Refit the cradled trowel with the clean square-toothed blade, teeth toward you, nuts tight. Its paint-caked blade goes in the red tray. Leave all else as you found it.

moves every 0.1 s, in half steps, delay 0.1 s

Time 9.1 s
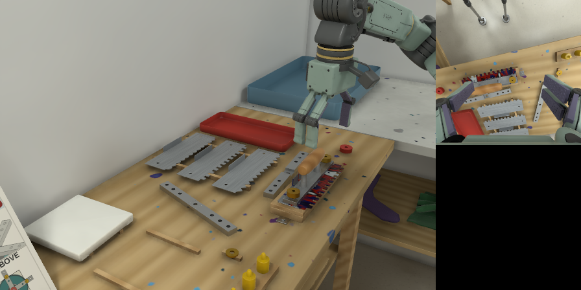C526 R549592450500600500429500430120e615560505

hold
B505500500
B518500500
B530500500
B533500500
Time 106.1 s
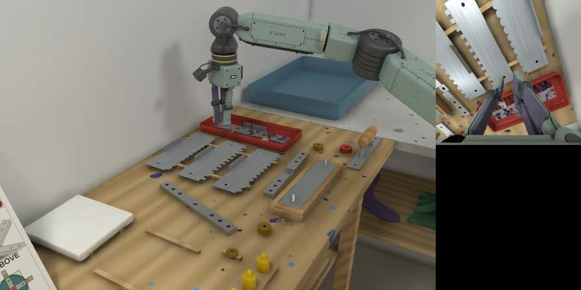C526 R500615530500600500444500583018e587568509

R445494429498448499500
R459496447500462500500
R478496469500478503500
R493498490499492502500
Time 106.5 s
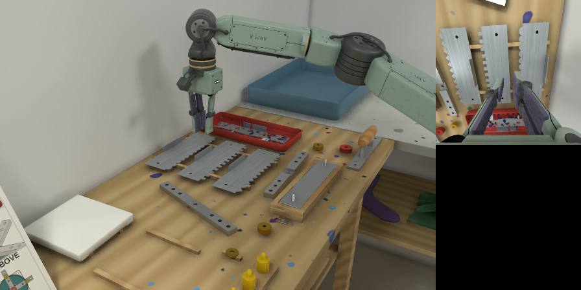C526 R488614514501600500417501556018e576569502

hold
hold
R500500500
hold
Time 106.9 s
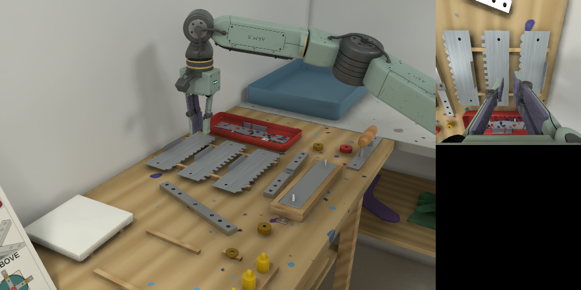C526 R487614513500600500415500553018e575569502

hold
R506522509
R512546517
R509562514
R502568504
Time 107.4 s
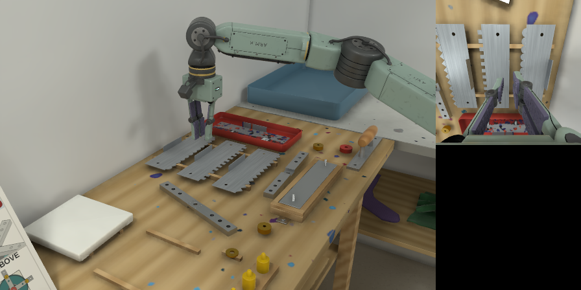C526 R489621515500600500415500553018e577571504

R498554499
R500538500
R500516500
hold
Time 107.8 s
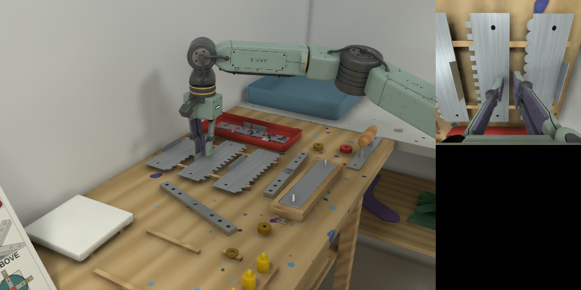C526 R489631515500600500415500553018e578576506

hold
R500500500500500500482
hold
hold
hold
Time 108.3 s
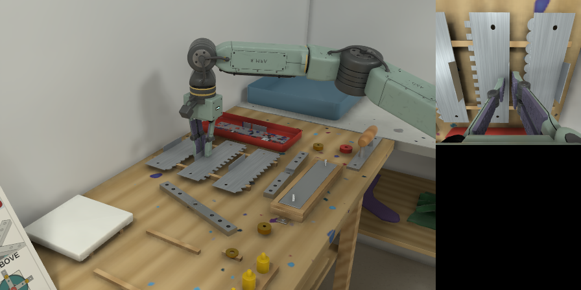C526 R489631515500600500415500553009e578577506

hold
hold
hold
hold
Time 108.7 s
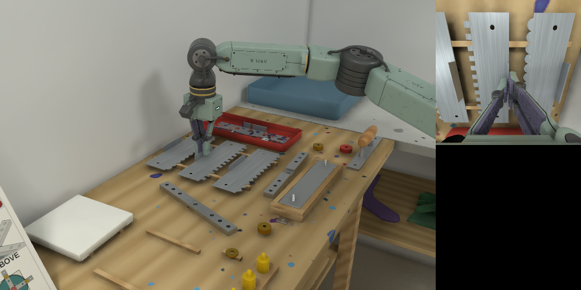C526 R489631515500600500415500553001e578577506

hold
hold
R500476500
R500450500
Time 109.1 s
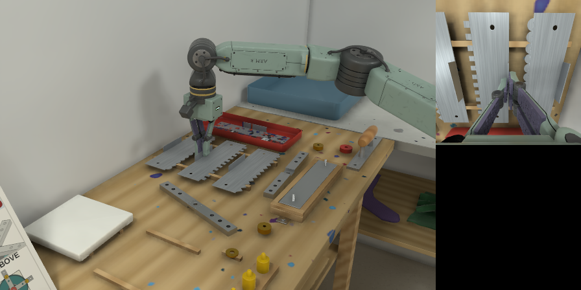C526 R489631515500600500415500553001e578577506

R501428498
R504424498
R513436492
R529458482
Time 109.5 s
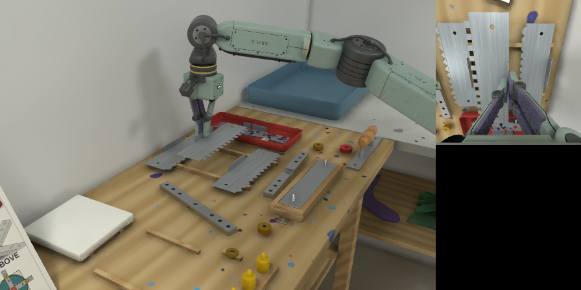C526 R489616515500600500415500553001e578570504

R552478467
R572492454
R584498448
R589498444
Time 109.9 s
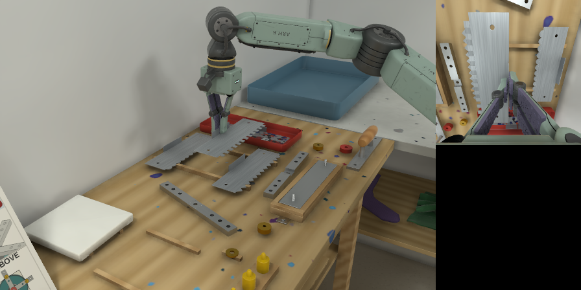C526 R502612507499600501415499553001e589565509

R591500441
R591500441e578480516
R590500443
R591498441
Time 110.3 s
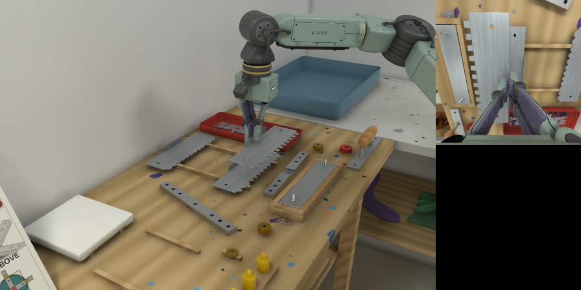C526 R521612495499600501415499553001e607562515

R587500443e560518517
R585502446e552528517
R569510457e544520511
R550522467
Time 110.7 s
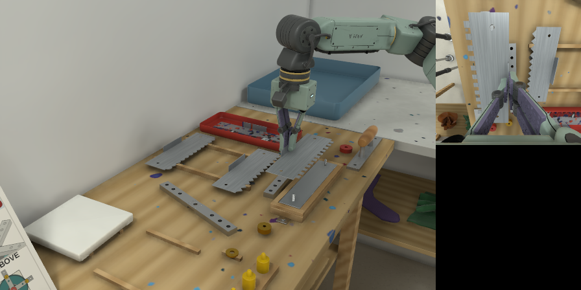C526 R540613483499600501415499553001e621563517

R525538484
R506548495
R500540500
R500526500
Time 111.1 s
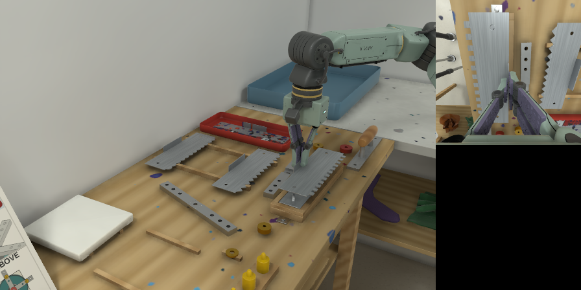C526 R545621480500600500415500553001e626566519

R500516500
R501512498
R500506500
R500502500
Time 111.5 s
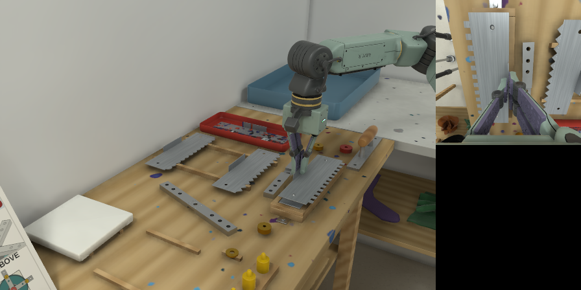C526 R545625480500600500415500553001e626568520

hold
hold
R500506500
R500514500
R500514500
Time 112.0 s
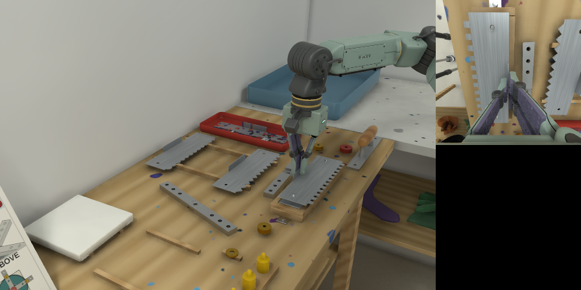C526 R545626480500600500415500553001e626569520

R500510500
R500504500
hold
hold
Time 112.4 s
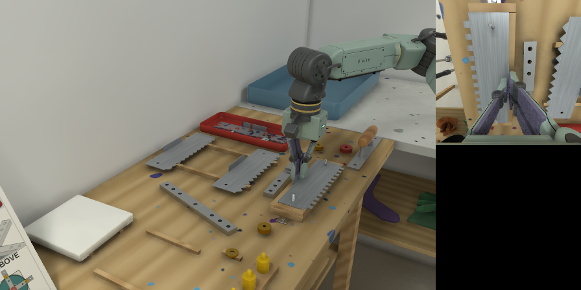C526 R545628480500600500415500553001e625570520

R500502500500500500536
hold
hold
hold
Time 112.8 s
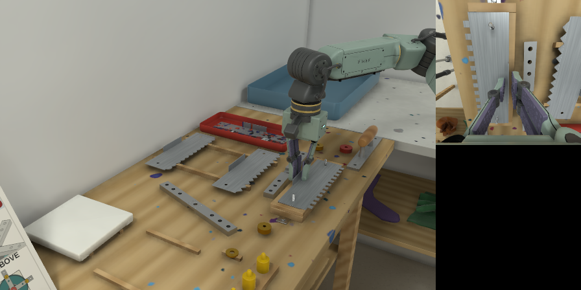C526 R545628480500600500415500553016e625570520

hold
hold
hold
hold
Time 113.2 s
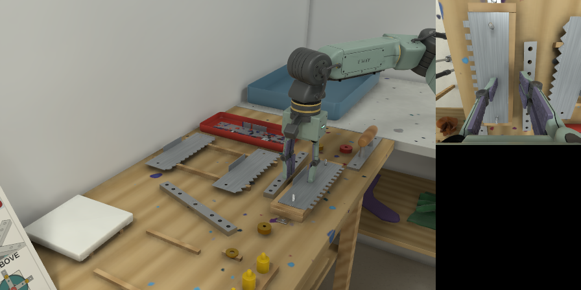C526 R545628480500600500415500553042e625570520

R500488500
R500466500
R500450500
R500442500
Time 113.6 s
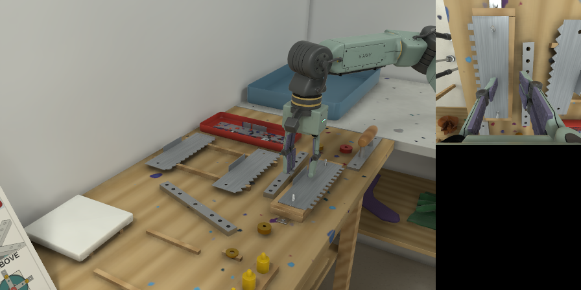C526 R545623480500600500415500553042e626568520

R510448507
R526466522
R543484537
R557496547
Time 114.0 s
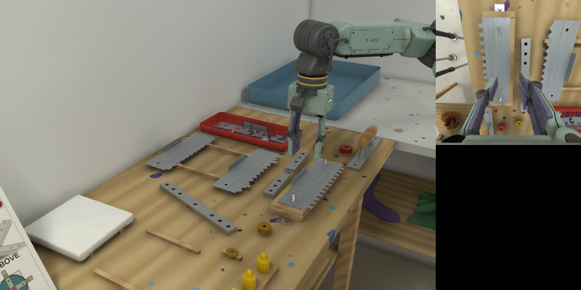C526 R548614483500600500415500553042e629565518

R563500552
R564502555
R564500555
R564500555
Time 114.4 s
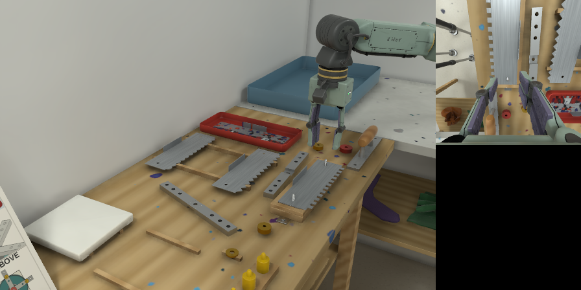C526 R562614495500600500415500553042e646569518

R567500555e577504477
R567500555e578486466
R565500556e572492467
R564500555e563504469
